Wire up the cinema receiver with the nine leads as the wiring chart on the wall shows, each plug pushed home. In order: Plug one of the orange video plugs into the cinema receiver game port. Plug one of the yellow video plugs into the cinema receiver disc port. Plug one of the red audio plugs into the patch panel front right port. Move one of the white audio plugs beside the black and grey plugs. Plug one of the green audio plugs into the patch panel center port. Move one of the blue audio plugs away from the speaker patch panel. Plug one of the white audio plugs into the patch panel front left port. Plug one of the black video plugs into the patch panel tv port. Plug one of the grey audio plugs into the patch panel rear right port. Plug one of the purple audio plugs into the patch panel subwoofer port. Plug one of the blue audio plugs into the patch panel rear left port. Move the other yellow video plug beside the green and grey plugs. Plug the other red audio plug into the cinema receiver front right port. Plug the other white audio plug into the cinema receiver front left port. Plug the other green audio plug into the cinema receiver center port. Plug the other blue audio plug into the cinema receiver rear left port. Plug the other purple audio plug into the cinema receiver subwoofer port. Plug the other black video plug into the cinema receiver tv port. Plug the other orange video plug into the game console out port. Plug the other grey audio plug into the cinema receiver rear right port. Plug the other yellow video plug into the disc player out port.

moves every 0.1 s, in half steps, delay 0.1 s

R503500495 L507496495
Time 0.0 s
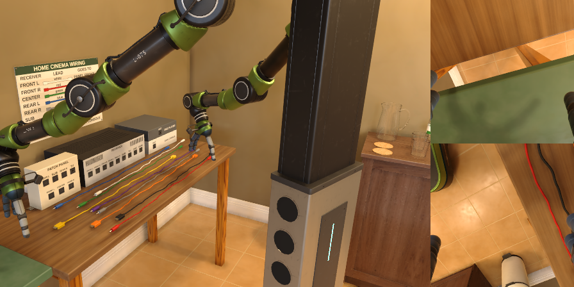C519 R491645633498600502433497574126t500425646i512574647m488574647e537562581 L361645481500600500567500426126t500575645i512426647m488426647e425549475

L507496495
hold
L507498495502500501500
hold
L509498495
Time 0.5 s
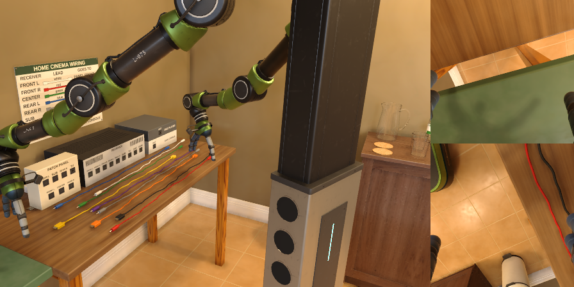C519 R491645633499600501433498574126t500425646i512574647m488574647e536561581 L361645481500600500567500426126t500575645i512426647m488426647e425549475

hold
hold
hold
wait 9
Rt500501500i500499500m500499500 Lt500499500i500501500m500501500
Rt500509500i500491500m500491500 L517498493t500491500i500509500m500509500
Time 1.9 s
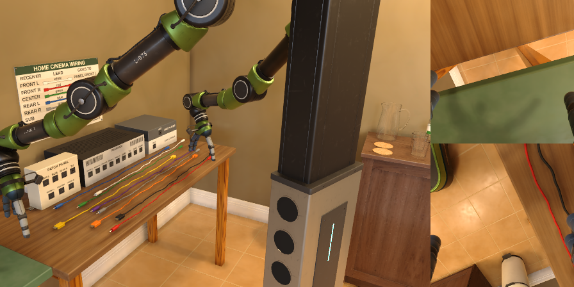C519 R491645633499600501433498574126t500425646i512574647m488574647e536561581 L361645481500600500567500426126t500575645i512426647m488426647e426550475

Rt500512500i500488500m500488500 L530500488499500502500t500488500i500512500m500512500
Rt500511500i500489500m500489500 L553502484t500489500i500511500m500511500
Rt500510499i500490499m500490499 L573502478t500489500i500511500m500511500
Rt500511500i500489500m500489500 L591502474502500501500t500489500i500511500m500511500
Rt500511500i500489500m500489500 L579502476t500489500i500511500m500511500
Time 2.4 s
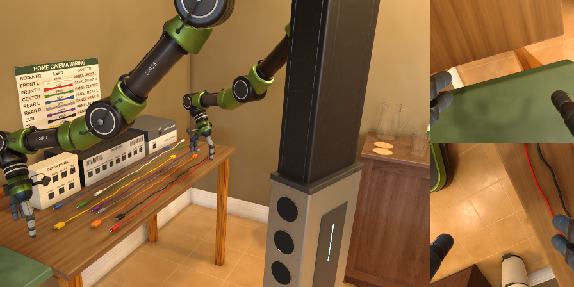C519 R491645633499600501433498574099t500441646i512557647m488557647e536561581 L369645479499600500567501426100t500559646i512442647m488442647e437562473

Rt500512500i500488500m500488500 L551502483t500489500i500511500m500511500
Rt500511497i500489496m500489496 Lt500489497i500511496m500511496
Rt500511492i500489491m500489491 Lt500489493i500511492m500511492
Rt500513485i500487485m500487485 L502504496t500488486i500513485m500513485
Rt500512487i500489488m500489488 Lt500488486i500512487m500512487
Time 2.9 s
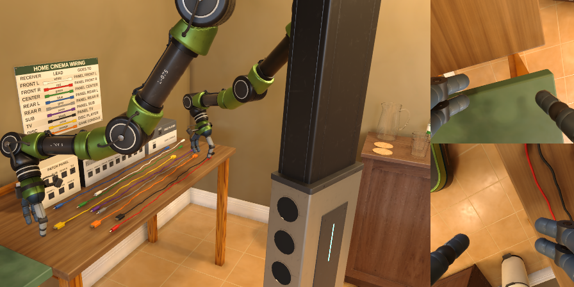C519 R491645633499600501433498574062t500459641i512539641m488539641e536561581 L377645477499600500567501426063t500541641i512461641m488461641e449572470

Rt500511491i500489492m500489492 Lt500489491i500511492m500511492
Rt500510496i500490497m500490497 Lt500489496i500510497m500510497
Rt500510499i500489499m500489499 Lt500490499i500512499m500512499
Rt500502499i500499499m500499499 L502502496t500495499i500502499m500502499
Rt500508497i500495498m500495498 L501504494t500492496i500505498m500505498
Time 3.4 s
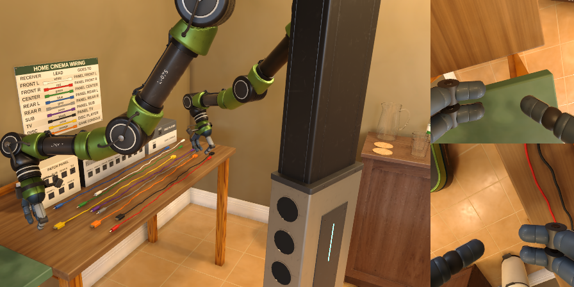C519 R491645633499600501433498574029t500476629i512522630m488522630e536561581 L378645477499600500567501426029t500524630i512478631m488478631e450572470

Rt500505500i500495500m500495500 Lt500495500i500504500m500504500
Rt500504501i500496501m500496501 Li500504501m500504501
Rt500499501i500500501m500500501 Lt500500501i500500501m500500501
Rt500509496i500494498m500494498 Lt500491495i500507497m500507497
Rt500501500i500498500m500498500 Lt500497498i500503499m500503499
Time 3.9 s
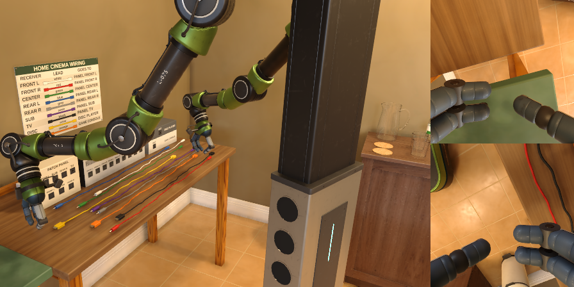C519 R491645633499600501433498574021t500480629i512519630m488519630e536561581 L378646477499600500567501426020t500519629i512481630m488481630e450572470

Rt500505498i500496499m500496499 Lt500492496i500506497m500506497
Rt500497502i500501501m500501501 Lt500504503i500498502m500498502
R500498491504498504500 L496498498501502503500
R491508491509492513500t500497502 L487488503505506509500
R483516476511478523500 L479474507509512513500
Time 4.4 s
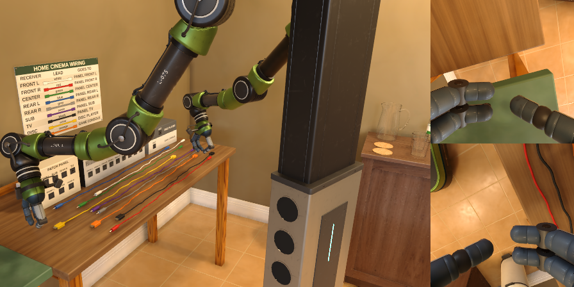C519 R491645633497600502432497574016t500483629i512516630m488516630e536561581 L377645477498600501567502426016t500517629i512484630m488484630e450572470

R480518450509460531500 L475456514513520518500
R480512423506438537500 L479440521519530521500
R478500400506418541500 L488428525522542524500
R475484389508404542500 L502418528524554528500
R475468385512396544500 L520412528523566529500
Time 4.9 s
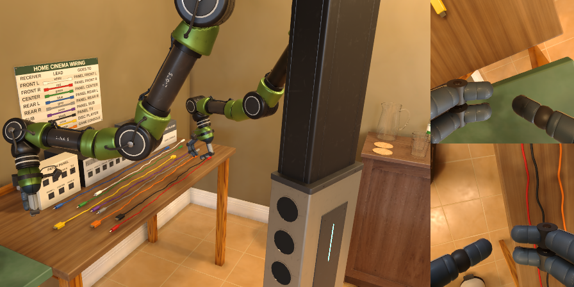C519 R486648622474596501414476545017t500482629i512516630m488516630e545572568 L373635481486598513551518416017t500518629i512483631m488483631e456575469

R477454388514392540500 L537410525522574529500
R484444392515390537500 L555416520516580526500
R493436396519388529500 L572424511508584524500
R501432403522386524500 L589434504501586521500
R510430409524386519500 L602444492496586518500
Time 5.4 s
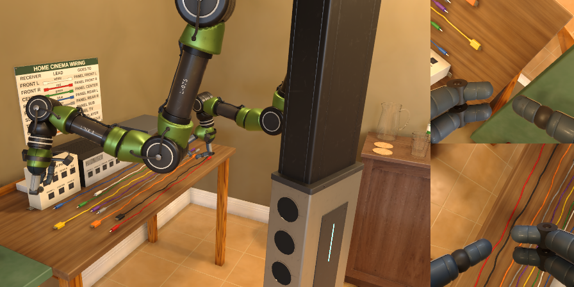C519 R481638600455588483416452475017t500482629i512516630m488516630e559582551 L382618486481593533499533406017t500518629i512483631m488483631e473582465

R518430415527386513500 L609452483490586515500
R524430425531386509500 L613458474485586513500
R530430435536388504500 L613462467479584512500
R535428448538390499500 L609464460475580510500
R538428459541392494500 L602466457472574511500
